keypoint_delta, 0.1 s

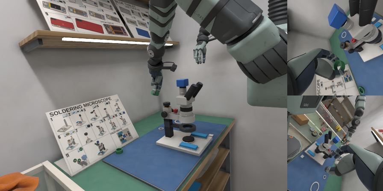R 328 7 931, 1 100 0, -71 0 -70, 38, tips 13 14 105, 20 64 105, 5 64 105, -8 34 55. L 42 121 742, -30 95 2, -30 -7 -95, 28, tips 13 -18 104, 21 -59 105, 6 -60 105, -9 -36 47. Base. Camera 420, -2 18 98, 99 11 0

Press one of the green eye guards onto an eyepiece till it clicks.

R500500500496500497503500503t500499500i500500500m500500500r500500500 L543464493487495527486494496t502479494i498510497m500511496r500500500 B500500500
